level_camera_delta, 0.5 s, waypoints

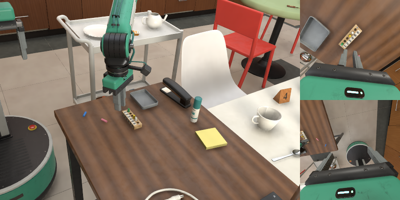R -336 328 581, 0 100 0, -85 0 -53, 110. L -53 550 725, 7 100 -3, -43 1 -90, 18. Camera 1386, 5 58 81, 100 -8 0

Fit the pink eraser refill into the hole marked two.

R500500500500500500500 L453503487463508429503
